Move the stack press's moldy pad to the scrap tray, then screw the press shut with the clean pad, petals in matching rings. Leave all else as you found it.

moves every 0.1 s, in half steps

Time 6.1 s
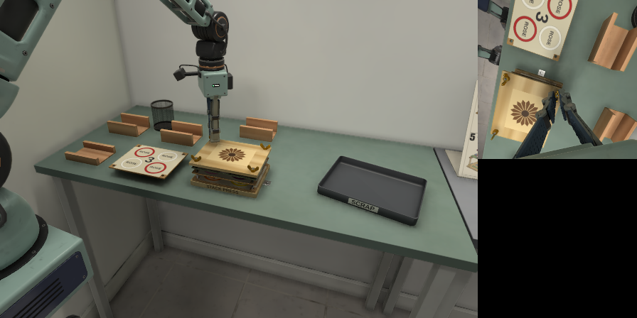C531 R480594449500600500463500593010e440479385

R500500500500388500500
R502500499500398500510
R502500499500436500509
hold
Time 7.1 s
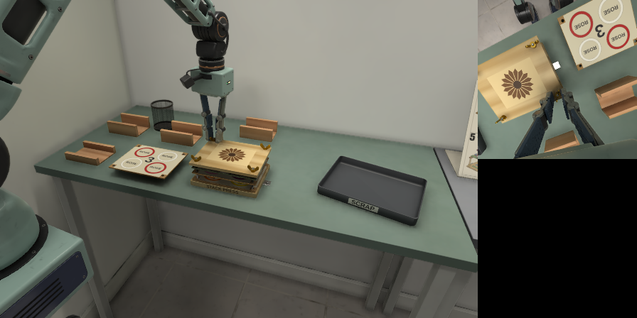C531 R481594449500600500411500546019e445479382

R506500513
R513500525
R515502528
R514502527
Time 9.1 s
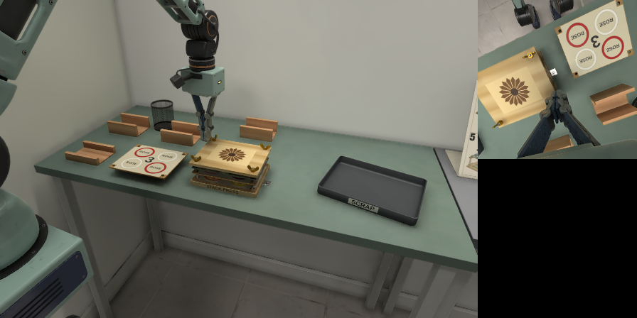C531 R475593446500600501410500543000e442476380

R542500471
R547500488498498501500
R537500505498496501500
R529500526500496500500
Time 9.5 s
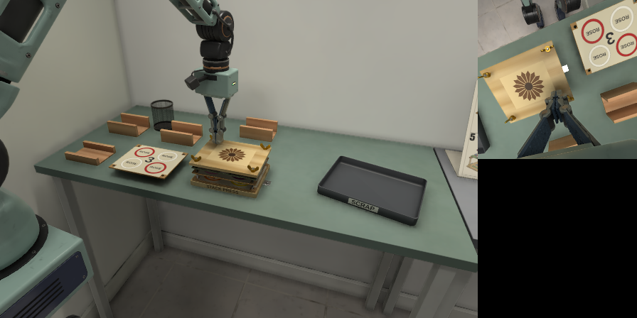C531 R484593444499600500409499541000e446477379

R522500540500496500500
R511500545
R493502538502496499500
R472500530502496499500
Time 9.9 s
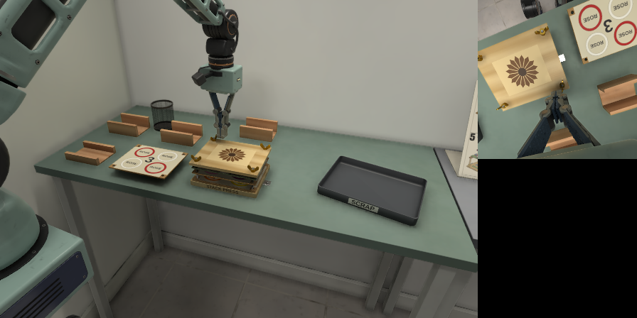C531 R485593452499600500408499539000e448482384

R458500523502496499500
R454500514500496500500
R461500495500496500500
R470500472
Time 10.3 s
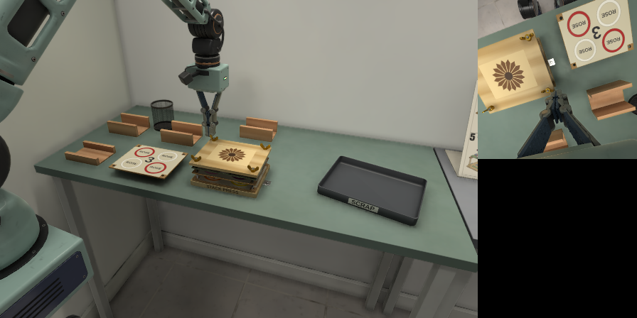C531 R477593454500600500407500536000e444481385

R478498455500496500500
R491498454
R510498463500496500500
R529502472
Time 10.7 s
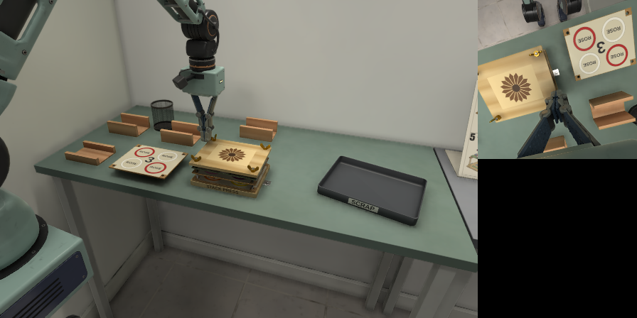C531 R476593445500600501406500533000e442475379

R545500478498498501500
R548500490498498501500
R538500507500496500500
R526500530500496500500
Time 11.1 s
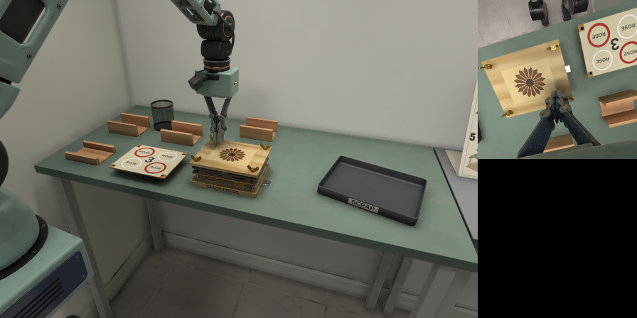C531 R484593444499600500405499531000e447477379

R519500544500496500500
R508500547
R490500537499496498500
R471498528
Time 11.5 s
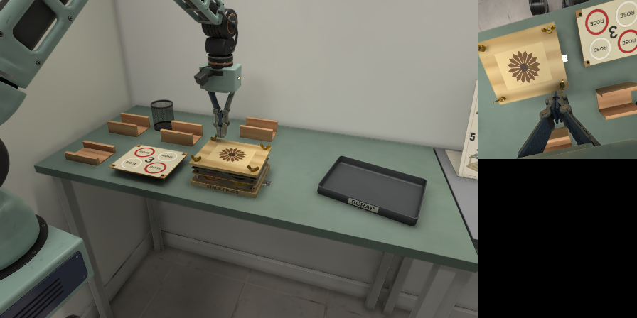C531 R485593453500600499404500528000e448482384

R453500518502496499500
R452500506
R463500490500496500500
R476500469
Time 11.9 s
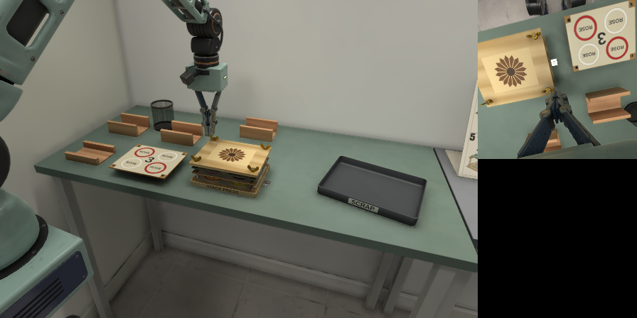C531 R476593453500600500403500525000e444480384

R482500455501496502500
R494500452499496503500
R512498462498496501500
R533500475
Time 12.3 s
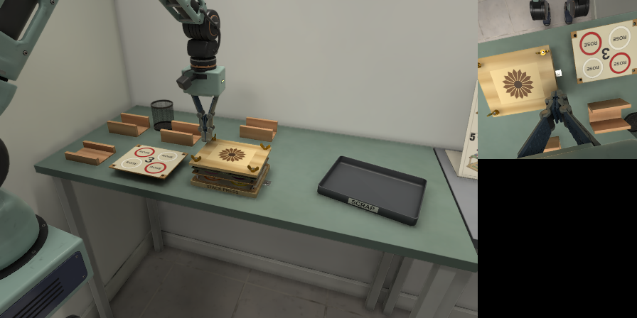C531 R476593444500600500403499522000e443475378

R546500484500498500500
R549500496500496500500
R536500513
R523500533499496498500
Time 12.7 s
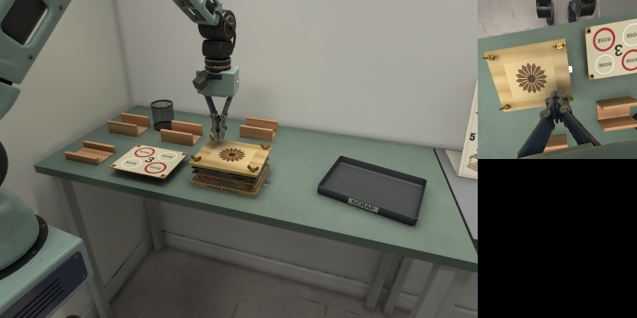C531 R485593445499600500402499520000e448477379

R516500546
R501500548500496500500
R485502535500496500500
R467500523
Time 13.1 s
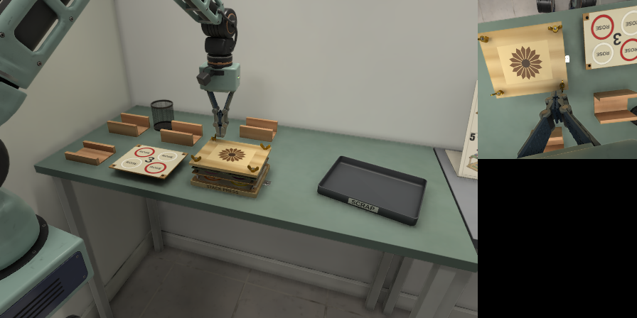C531 R484593453499600500402499517000e449482384

R454500514502496499500
R452500501
R465500485500496500500
R479498468
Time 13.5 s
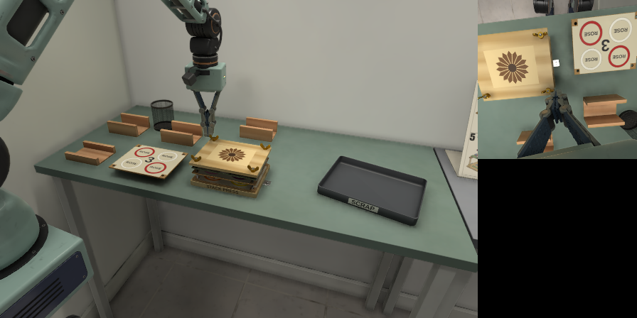C531 R476593453500600500401500514000e445479383

R488500453500496500500
R501500452
R517498464498498501500
R534500478498496501500
